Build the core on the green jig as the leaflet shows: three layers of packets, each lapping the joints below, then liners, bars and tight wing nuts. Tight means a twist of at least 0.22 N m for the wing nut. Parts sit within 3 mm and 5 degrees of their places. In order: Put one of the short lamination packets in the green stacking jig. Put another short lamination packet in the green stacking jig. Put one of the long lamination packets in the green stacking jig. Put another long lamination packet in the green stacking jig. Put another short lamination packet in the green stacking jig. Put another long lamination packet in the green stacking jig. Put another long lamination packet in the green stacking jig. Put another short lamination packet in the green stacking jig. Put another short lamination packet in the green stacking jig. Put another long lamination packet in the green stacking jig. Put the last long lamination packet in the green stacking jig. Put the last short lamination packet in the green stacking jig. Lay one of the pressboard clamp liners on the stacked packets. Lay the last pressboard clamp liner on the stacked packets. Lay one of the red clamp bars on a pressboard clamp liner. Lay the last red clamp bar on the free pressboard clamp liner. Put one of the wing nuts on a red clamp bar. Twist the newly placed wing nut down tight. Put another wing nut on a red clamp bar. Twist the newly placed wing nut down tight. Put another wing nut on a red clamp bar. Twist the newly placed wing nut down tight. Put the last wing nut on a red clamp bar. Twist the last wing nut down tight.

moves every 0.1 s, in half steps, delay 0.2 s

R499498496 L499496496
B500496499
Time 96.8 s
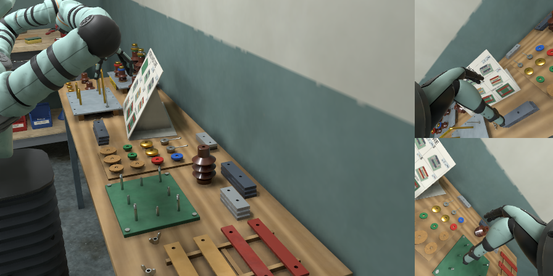C524 R429592567500600500590500544080t513490603i518589604m503590605e441549489 L395598640500600500410500457081t513510603i518411604m503410605e311573666

B501484497
L500496494 B502470494
B503457491
R507498483 B504448489
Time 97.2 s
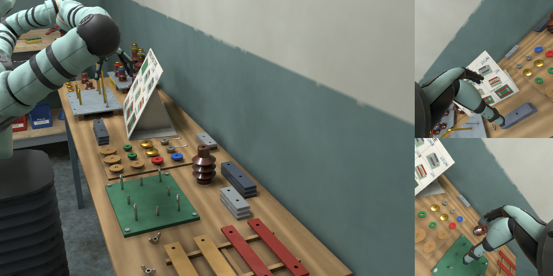C524 R431592564500600499590500543080t513490603i518589604m503590605e442549486 L396598637500600499410500457081t513510603i518411604m503410605e314573664

B504444489
B504445489
B503450490
B503460492
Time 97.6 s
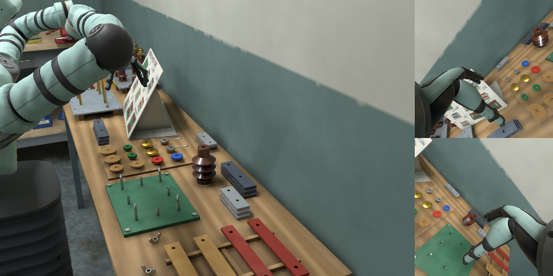C524 R445592538499600500592500540080t513490603i518589604m503590605e452550463 L413598612499600500408500460081t513510603i518411604m503410605e329573646

B502473494
B501488497
hold
hold
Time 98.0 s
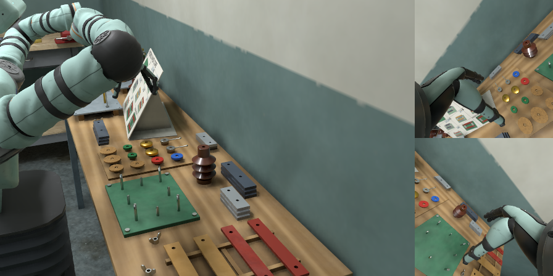C524 R452592522500600500592500538080t513490603i518589604m503590605e458549446 L422598597499600501407500462081t513510603i518411604m503410605e339573630

hold
hold
hold
hold
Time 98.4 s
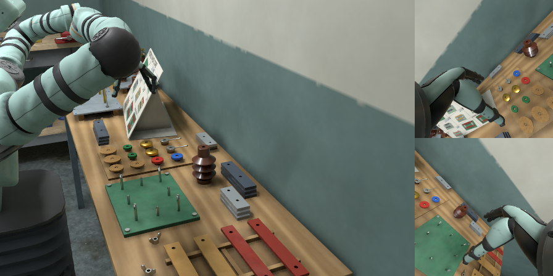C524 R451592524500600499592500538080t513490603i518589604m503590605e459549445 L421598599500600500407500462081t513510603i518411604m503410605e340573630

hold
hold
hold
hold
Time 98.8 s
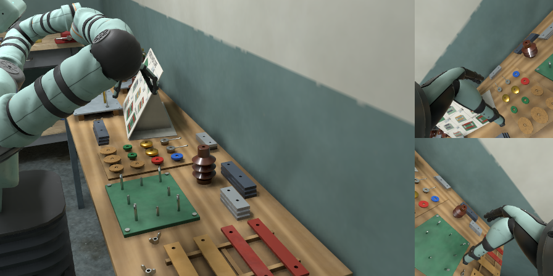C524 R452592523500600500593500538080t513490603i518589604m503590605e459549445 L422598598500600500407500462081t513510603i518411604m503410605e340573630

R501508496e499502498 L501506496e503506501
R503524497e499510498 L501522497e502516499
R504538499499500503500e503522501 L502538499501500502500e502528499
R502548499e505532503 L503548501e500534500
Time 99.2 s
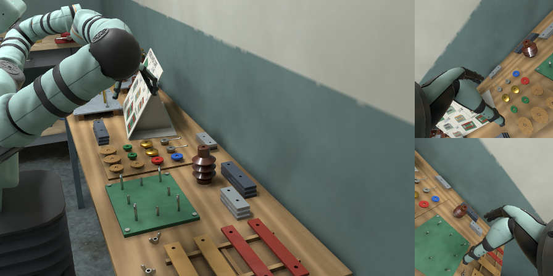C524 R452594523500600500592500538080t513490603i518589604m503590605e458549445 L421600598500600500407500462081t513510603i518411604m503410605e340573630

R500550500e509538503 L502550499e497534499
R499544498e510538505 L499544498e497534497
R496538495e509538503 L497538497e497534497
R496536495e510538505 L494536496e496532495
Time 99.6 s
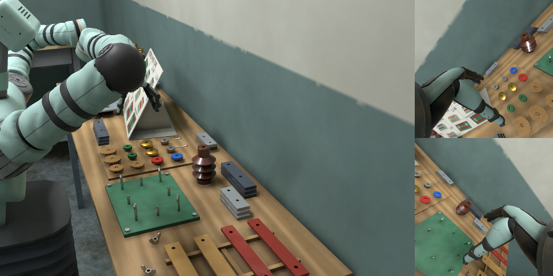C524 R453606524499600499592502538080t513490603i518589604m503590605e460556446 L422611599499600500407499462081t513510603i518411604m503410605e339580629

R497534497e510538505 L495532497e493526492
R497532497e509536503 L496532499e487518485
R496522495e505532503 L495522497e480502471
R494508496501500497500e500520500 L494506496499500498500e474482458
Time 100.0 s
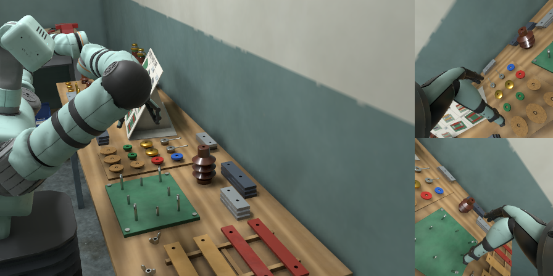C524 R452614524499600499592501538080t513490603i518589604m503590605e462564446 L422620599499600500407499462081t513510603i518411604m503410605e337586628

R494496496 Le481478468
L494494496
hold
hold
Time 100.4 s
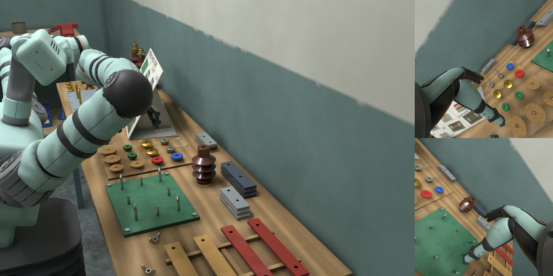C524 R452616523500600500592500538080t513490603i518589604m503590605e462568446 L422622598500600500408500462081t513510603i518411604m503410605e331583620

hold
Le511512513
Le517528526
Le520534529
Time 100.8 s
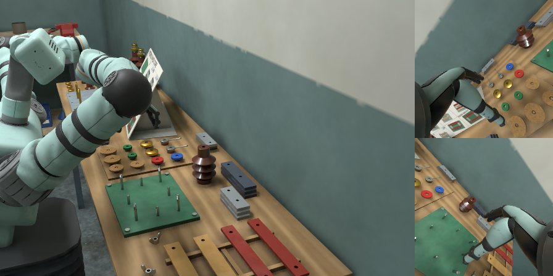C524 R452616523500600500592500538080t513490603i518589604m503590605e462568446 L421622598500600500407500462081t513510603i518411604m503410605e331583620

Le521530525
hold
hold
hold
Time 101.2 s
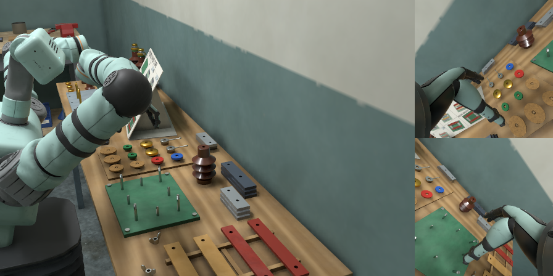C524 R452616524500600500592500538080t513490603i518589604m503590605e462568446 L421622598500600499407500462081t513510603i518411604m503410605e334588625

R517498482500502500500t500501500i500499500m500499500 L519506506t500499500i500501500m500501500
R540498468500504500500t500506501i500494501m500493500 L545516517t500494501i500506501m500507500
R563500454500506500500t500511501i500488501m500488500 L571526525t500489501i500512501m500512500e604582554
R578500443500508500500t500515501i500486501m500488500 L588534530t500485501i500514501m500512500e609586542
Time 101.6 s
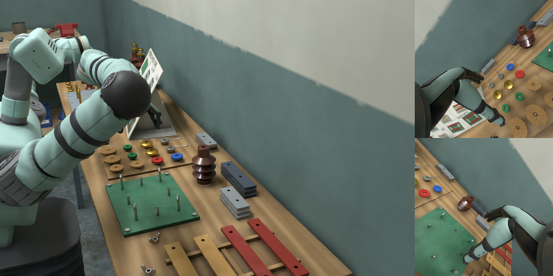C524 R454616521500600500593500537080t513490603i518588605m503589605e462569445 L424623600500600500407500462081t513510603i518412605m503411605e337591627

R580498436500508500500m500489500 L592534531t500490500i500508500
R578498435500508500500t500511501m500497500 L592534529t500489500i500506500m500503500
R574500430499508498500t500501500i500500499m500499500 L590534532t500499500i500501500m500502500
R569506427499508498500t500506500i500498500m500498500 L591536533t500493500i500503500m500502500
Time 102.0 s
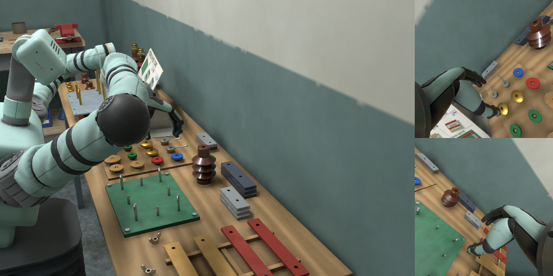C524 R472617509499600500595501532057t513505605i518574606m503575605e462575429 L444631607499600499407498462059t513496605i518426606m503423605e359608636

R561514423499510498500t501518497i500489499m500493499 L591536533t500501500i500501500m500504500
R553522417499510498500t500501500i500497500m500499500 L593536533
R541528413500508500500t500494500i500502500m500499500 L593536533
R532532412500508500500i500506500 L593536533
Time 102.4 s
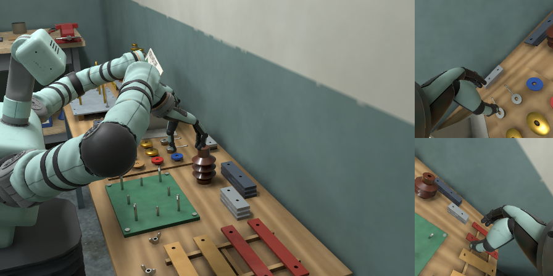C524 R487619493500600500597500526041t513516604i518568605m503571605e458582414 L464640615499600499407498462052t513491605i518428606m503426605e377619635

R521538411497508499500t500494500 L591536533
R513542410497508499500 L586540533
R506544410500508500500 L572542527
R503544413500508500500 L553544521
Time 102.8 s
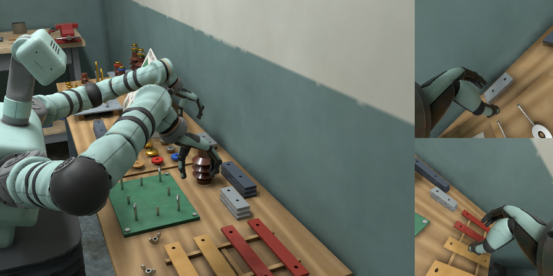C524 R494628473500600500598500520053t513507605i518572605m503572605e449591399 L485648622498600499407498462053t513493605i518428606m504428605e393628629

R502538423498508501500 L530538513
R502532436498506501500 L510528505
R502522453500504500500 L501514502
R499512471500504500500
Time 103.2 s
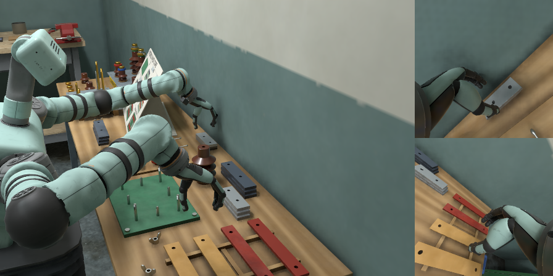C524 R495638455500600500599500514053t513507605i518572605m503572605e435597387 L495658626499600500407499462053t513493605i518428606m504428605e402633624

R499506485
R499500496
L498498501
hold
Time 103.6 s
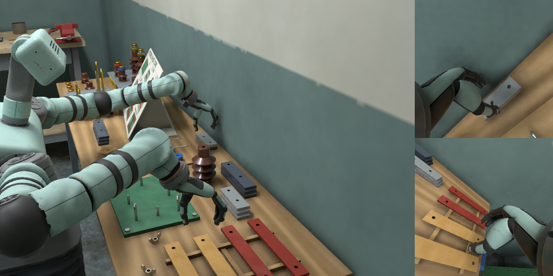C524 R495641449499600500599501512053t513507605i518572605m503572605e429599384 L495659626500600500407500462053t513493605i518428606m504428605e402634623

hold
hold
R496494499 L496494499
hold
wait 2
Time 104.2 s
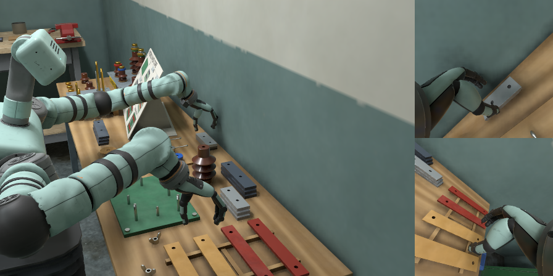C524 R495640449500600500599500512053t513507605i518572605m503572605e429599384 L495659626500600500407500462053t513493605i518428606m504428605e402634624

R498496501 L503520501501500497500
L504542501503500495500
L503544501501500496500
L501536502t500498500i500502500m500502500
L498524501t500496500
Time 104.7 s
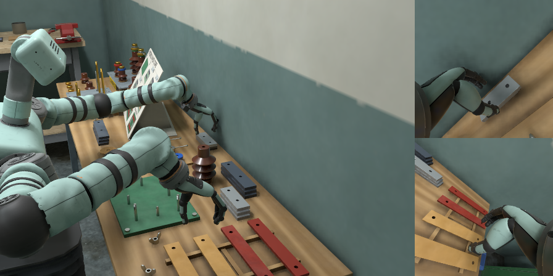C524 R495640449500600500599500512053t513507605i518572605m503572605e429599384 L496664626501600501407502462053t513493605i518428606m503429605e401637623

L498514501t501488499i500508499m500504499
Lt501478497i500514499m500507499
L497500499t500501500i501500500m500499500
Lt499504500i500499500m500501500
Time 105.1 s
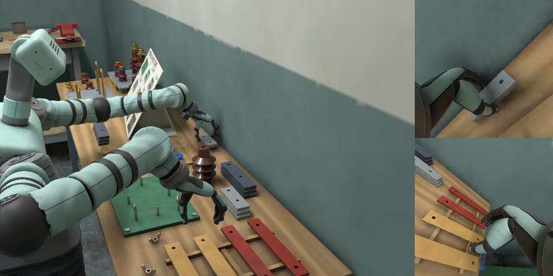C524 R495640449499600500599501512053t513507605i518572605m503572605e429599384 L496670626502600501408503462046t513489605i518431605m504431605e400640623

Lt500497500i500503500m500501500
Lt501485497i499511498m500506499
L498496501t502475494i499517497m500508499
Lt502475493i499517496m500508498
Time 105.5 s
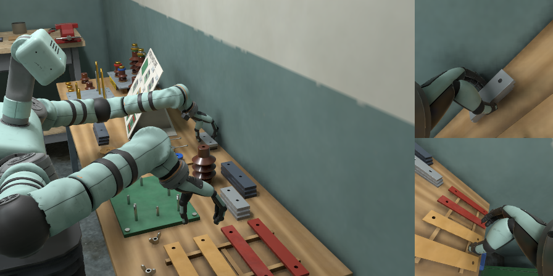C524 R495640449500600500599500512053t513507605i518572605m503572605e429599384 L496670626502600501407502462041t513486604i518434605m504433605e400640623

Li500517496m500508498
Lt502475493i500517496m500508498
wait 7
L497470499500504500500
L496444493500510500500
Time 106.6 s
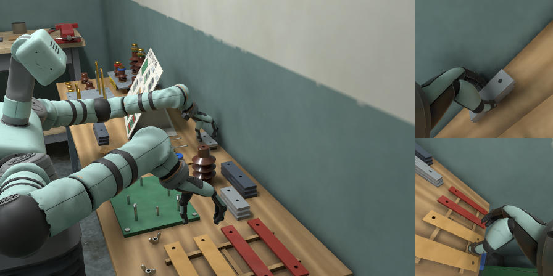C524 R495640449500600500599501512053t513507605i518572605m503572605e429599384 L496670626502600501407502462034t513482604i518436605m503436605e400640623

L489422474499520498500
L481410454499530498500
L476418432500534500500
L471436417500534500500
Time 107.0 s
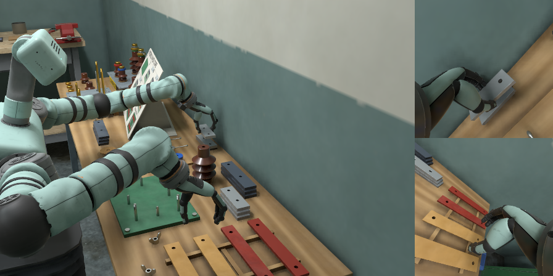C524 R495640449499600500599501512053t513507605i518572605m503572605e429599384 L495658622503600500404503473034t513482604i518436605m503436605e400636624

L470454407500534500500
L468466403500534500500
L467474399498534501500
L465480398498534501500
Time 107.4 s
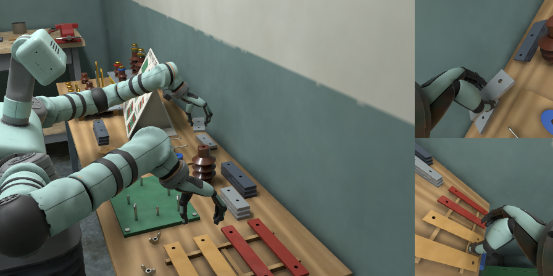C524 R495640449499600500599501512053t513507605i518572605m503572605e429599384 L489647604503600501400503498034t513482604i518436605m503436605e399631625

L465486398498534501500
L466488397498534501500e523510480
Re509504501 L466492395501536502500
L466494395501534502500
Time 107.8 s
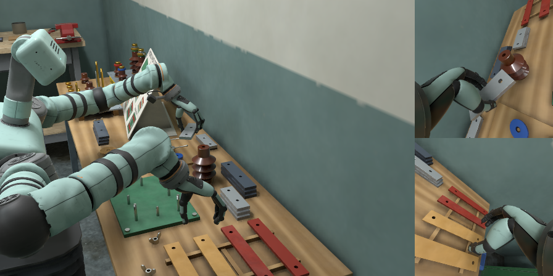C524 R495640449499600500599501512053t513507605i518572605m503572605e429599384 L482644581503600499403503524034t513482604i518436605m503436605e401631624

L466496395498534501500
L466494397498534501500
L465494398498534501500
L465496398498534501500
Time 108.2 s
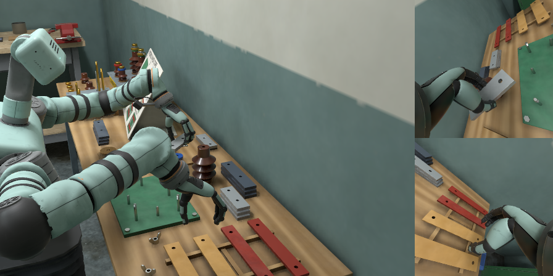C524 R495640449499600500599501512053t513507605i518572605m503572605e429600384 L475644559502600499412502548034t513482604i518436605m503436605e408632619

L466496397498534501500
L465496398498534501500e543512446
L465498400498534501500
L465502400499534498500
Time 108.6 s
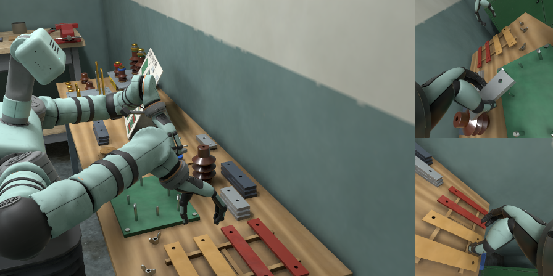C524 R495640449499600500599501512053t513507605i518572605m503572605e429600384 L468644536501600499428502569034t513482604i518436605m503436605e416632611

L466510402499534498500
L467520406498534501500
L474534426498530501500
L482544451498524501500
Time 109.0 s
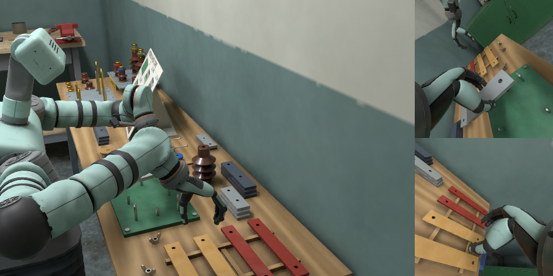C524 R495640449499600500599501512053t513507605i518572605m503572605e429600384 L462646514501600498448502585034t513482604i518436605m503436605e425634598

L490540476498514501500e496548476
L494530494499506498500e494538487
L496514499499502498500e495520497
hold
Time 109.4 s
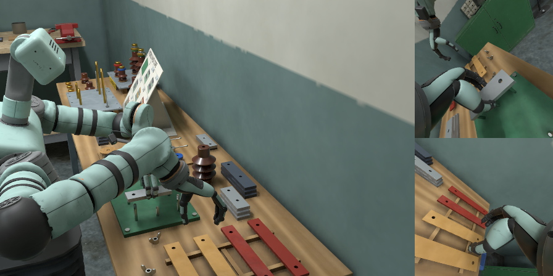C524 R495640449499600500599501512053t513507605i518572605m503572605e429600384 L459656504500600498461502592034t513482604i518436605m503436605e427642589

hold
hold
L500498500502502499500
L502500499
L499500498501500497500
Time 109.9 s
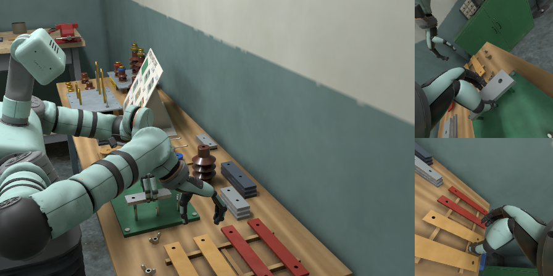C524 R495640449500600500599501512053t513507605i518572605m503572605e429600384 L458657504501600497462503592034t513482604i518436605m503436605e427644588

L497500499
L498502501
L496504501
L496504501
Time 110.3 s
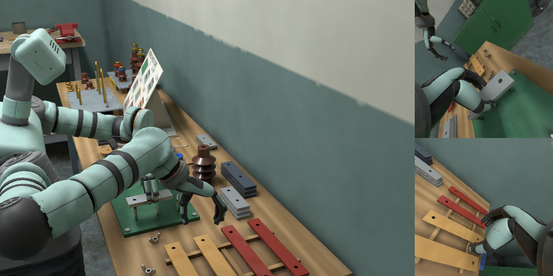C524 R495640449499600500599501512053t513507605i518572605m503572605e429600384 L459659503502600499463502593034t513482604i518436605m503436605e427645588

L498504501
L498500501
hold
hold
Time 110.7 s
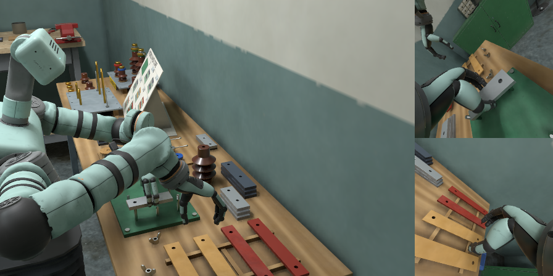C524 R495640449499600500599501512053t513507605i518572605m503572605e429600384 L459661503502600499463502593034t513482604i518436605m503436605e426646588

L496498501
L496502501
L496504501501500502500
L496504501
L498504501
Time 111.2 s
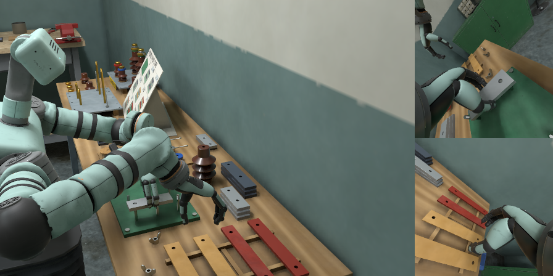C524 R495640449499600500599501512053t513507605i518572605m503572605e429600384 L459662503502600499463502593034t513482604i518436605m503436605e426647588

L498502501
hold
L496496501
hold
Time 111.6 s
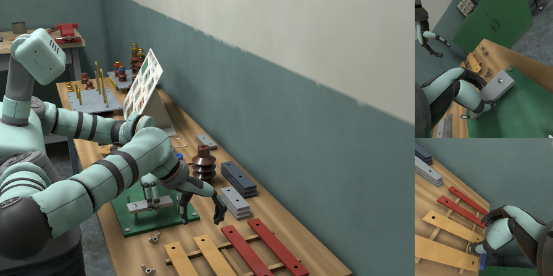C524 R495640449499600500599501512053t513507605i518572605m503572605e429600384 L459664503501600499463501593034t513482604i518436605m503436605e426648588

hold
L498506501
L498516501499500498500
L496520501
L496520499
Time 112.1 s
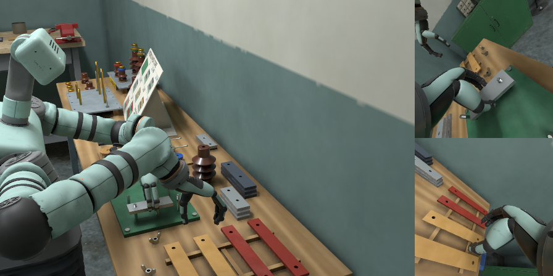C524 R495640449499600500599501512053t513507605i518572605m503572605e429600384 L459665503501600499463501593034t513482604i518436605m503436605e425649588

L497516499
L496512501
L496508501
L498504501
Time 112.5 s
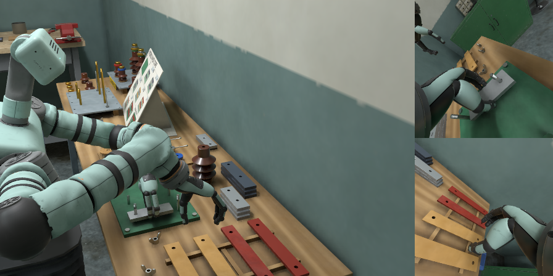C524 R495640449499600500599501512053t513507605i518572605m503572605e429600384 L459670503501600499463502593034t513483604i518436605m503436605e423653588

L498500501
hold
L496496501
hold
